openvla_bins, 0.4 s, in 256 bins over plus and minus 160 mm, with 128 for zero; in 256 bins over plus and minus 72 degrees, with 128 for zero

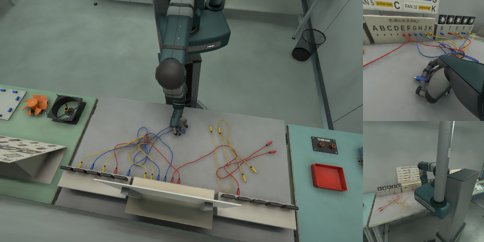R 9 64 1023, 43 74 51, -72 63 -29, 0, tips 18 34 106, 21 56 107, 7 44 66. Base. Camera 943, -1 -44 -90

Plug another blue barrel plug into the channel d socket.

139 133 94 127 127 124 0 128 123 131 128 133 132 128 129 125 128 128 128
